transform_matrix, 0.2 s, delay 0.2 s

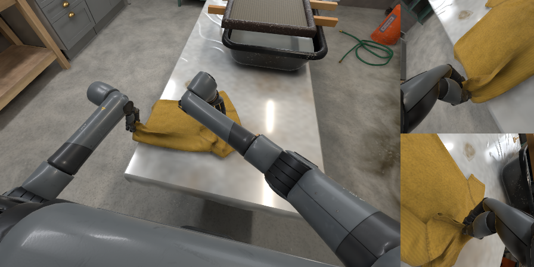R 578 42 798, -30 -38 -87, 94 3 -34, 0, tips 16 42 124, 24 53 125, 6 52 127, -13 48 121. L 482 376 772, -37 -2 -93, -93 -3 37, 0, tips 16 -47 122, 24 -56 126, 6 -45 124, -13 -47 121. Base. Head 12 57. Camera 119 15 1402, 53 11 -84, 21 -98 0
right matrix: -0.156 0.940 -0.304 0.578 0.924 0.030 -0.382 0.042 -0.350 -0.340 -0.873 0.798; gripper: 0.000; thumb: 0.016 0.042 0.124; index: 0.024 0.053 0.125; middle: 0.006 0.052 0.127; ring: -0.013 0.048 0.121
left matrix: 0.038 -0.929 -0.369 0.482 -0.999 -0.031 -0.025 0.376 0.012 0.370 -0.929 0.772; gripper: 0.000; thumb: 0.016 -0.047 0.122; index: 0.024 -0.056 0.126; middle: 0.006 -0.045 0.124; ring: -0.013 -0.047 0.121
base: 0.000 0.000 0.000
head: 0.211 0.995

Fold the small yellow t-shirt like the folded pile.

right matrix: -0.171 0.915 -0.366 0.587 0.928 0.024 -0.371 0.043 -0.331 -0.403 -0.853 0.782; thumb: 0.023 0.081 0.102; index: 0.022 0.030 0.114; middle: 0.006 0.036 0.118; ring: -0.012 0.048 0.120
left matrix: 0.038 -0.908 -0.417 0.484 -0.999 -0.031 -0.023 0.376 0.008 0.418 -0.909 0.770; thumb: 0.023 -0.080 0.102; index: 0.022 -0.028 0.114; middle: 0.006 -0.036 0.118; ring: -0.012 -0.047 0.121
